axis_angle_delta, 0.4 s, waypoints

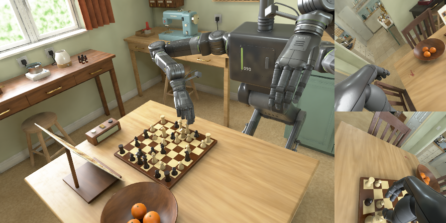R 384 -170 862, 0 0 -100, 57 82 0, 23, tips 15 28 125, 24 66 126, 6 66 126, -10 41 64, -22 39 57. L 519 261 1180, 0 0 -100, -100 0 0, 96, tips 15 12 123, 21 -106 124, 4 -106 125, -13 -107 122, -28 -104 102. Base. Camera 1093 433 1496, -59 -61 -53, -66 74 -12

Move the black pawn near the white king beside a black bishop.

right position: -2.0 2.4 -4.3; rotation: -0.01 0.02 1.00 4.8; thumb: 0.0 0.0 0.0; index: 0.0 0.0 0.0; middle: 0.0 0.0 0.0; ring: 0.0 0.0 0.2; little: 0.0 0.0 0.2
left position: 0.1 0.0 0.0
base: 0.0 0.0 0.0
